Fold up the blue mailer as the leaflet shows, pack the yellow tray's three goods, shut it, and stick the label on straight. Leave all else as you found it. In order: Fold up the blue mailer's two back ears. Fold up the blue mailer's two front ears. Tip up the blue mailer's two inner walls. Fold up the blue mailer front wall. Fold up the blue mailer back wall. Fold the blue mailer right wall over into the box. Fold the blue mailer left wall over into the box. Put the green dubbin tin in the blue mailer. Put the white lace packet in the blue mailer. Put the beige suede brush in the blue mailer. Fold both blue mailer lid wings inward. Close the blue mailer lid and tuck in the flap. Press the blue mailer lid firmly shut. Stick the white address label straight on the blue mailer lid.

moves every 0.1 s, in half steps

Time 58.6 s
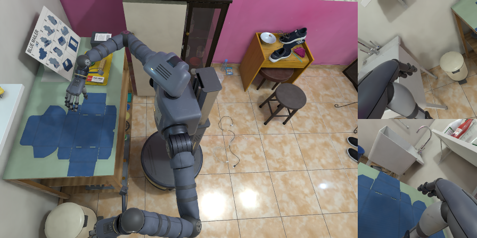C561 R388748405490593464476462410096t515488623i521606624m504606625r487607622l472604602e443724507 L451732256500600500597500523096t515512623i521394624m504394625r487393622l472396602e530740255

B500500447
B500500452
R500500497 L502500499 B500500459
B500500465
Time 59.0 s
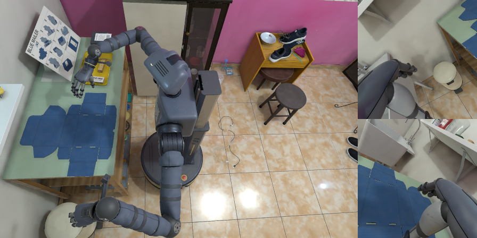C561 R392748425485593465463462415096t515488623i521606624m504606625r487607622l472604602e461724518 L431732268500600500600500508096t515512623i521394624m504394625r487393622l472396602e509740255

L502500499 B500500472
L502500499 B500500478
B500500486
R499498498 L502500499 B500500493
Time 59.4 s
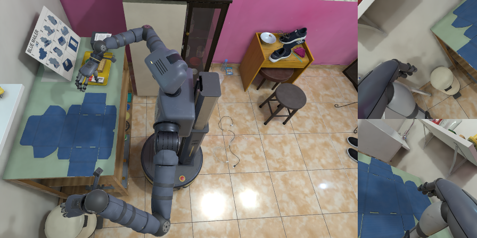C561 R394748434483593467457462418096t515488623i521606624m504606625r487607622l472604602e470724522 L423732275500600500600500501096t515512623i521394624m504394625r487393622l472396602e500740256

hold
hold
hold
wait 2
Li499500500m500508500r500503501
